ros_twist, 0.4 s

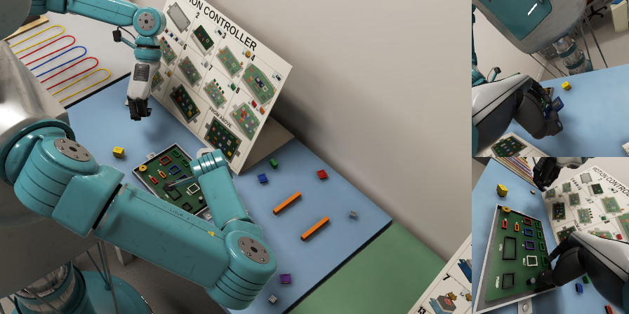R 394 -144 834, 2 2 -100, 64 77 3, 12, tips 16 28 124, 15 67 126, 7 44 74. L 386 95 880, -2 -1 -100, 75 67 -3, 10, tips 17 -28 107, 18 -62 108, 6 -44 68. Base. Camera -85 -778 1917, 42 47 -78, 76 -65 1

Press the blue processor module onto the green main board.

right_twist: {linear: {x: -0.024, y: -0.065, z: -0.001}, angular: {x: 0.00, y: 0.00, z: 0.00}}
right_gripper: {position: 0.011}
right_thumb: {thumb_x: -0.002, thumb_y: 0.000, thumb_z: 0.000}
right_index: {index_x: -0.001, index_y: -0.002, index_z: -0.003}
right_middle: {middle_x: 0.000, middle_y: 0.000, middle_z: 0.000}
left_twist: {linear: {x: 0.000, y: 0.000, z: 0.000}, angular: {x: 0.00, y: 0.00, z: 0.00}}
left_gripper: {position: 0.000}
left_thumb: {thumb_x: 0.000, thumb_y: 0.000, thumb_z: 0.000}
left_index: {index_x: 0.000, index_y: 0.000, index_z: 0.000}
left_middle: {middle_x: 0.000, middle_y: 0.000, middle_z: 0.000}
cmd_vel: {linear: {x: 0.000, y: 0.000}, angular: {z: 0.000}}
